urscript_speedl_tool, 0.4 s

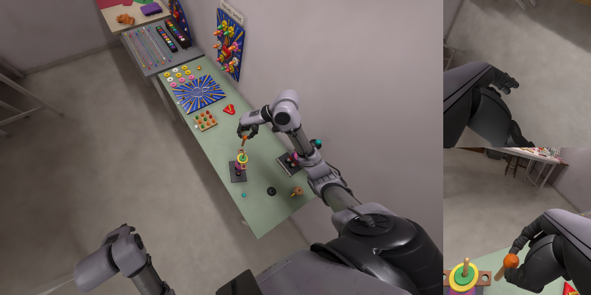R 105 580 316, -5 98 -20, -95 1 31, 8, tips 15 30 124, 22 61 125, 5 45 62, -12 43 56, -28 41 51. L -344 661 -111, -8 90 -43, 42 -36 -83, 96, tips 15 12 123, 26 -105 124, 5 -106 125, -16 -106 122, -40 -102 103. Base. Head -28 66. Camera 935, 0 91 41, 100 0 0

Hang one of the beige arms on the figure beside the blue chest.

speedl(in_tool([0.042, 0.001, 0.033, 0.05, -0.01, -0.22]), a=5) # right
rq_move(255) # right
set_thumb([0.000, 0.000, 0.000]) # right
set_index([0.000, 0.000, 0.000]) # right
set_middle([0.000, 0.000, 0.000]) # right
set_ring([0.000, 0.000, 0.000]) # right
set_little([0.000, 0.000, 0.000]) # right
speedl(in_tool([0.000, 0.000, 0.000, 0.00, 0.00, 0.00]), a=5) # left
rq_move(0) # left
set_thumb([0.000, 0.000, 0.000]) # left
set_index([0.000, 0.000, 0.000]) # left
set_middle([0.000, 0.000, 0.000]) # left
set_ring([0.000, 0.000, 0.000]) # left
set_little([0.000, 0.000, 0.000]) # left
set_base([0.000, 0.000, 0.000])
set_head([0.00, 0.00])
